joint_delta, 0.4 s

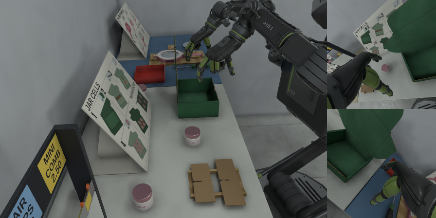R joints 33 115 -12 121 105 -64 26, 361 -394 967, 0 0 -100, 100 0 0, 96, tips 15 -12 123, 24 105 124, 6 106 125, -10 39 72, -22 38 67. L joints 125 10 -83 93 89 -97 83, 423 -45 1045, 0 0 -100, -100 0 0, 96, tips 15 12 123, 24 -105 124, 6 -106 125, -10 -40 66, -21 -39 60. Torso joints 234. Base. Camera 749 700 1453, -15 -82 -56, -97 22 -7

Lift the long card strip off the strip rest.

R520488485498507506484484t500512501i500485501m500488500r500501494l501502494 L492518499520495505497484t500488501i500515501m500512500r500500500l500500500 B500500500
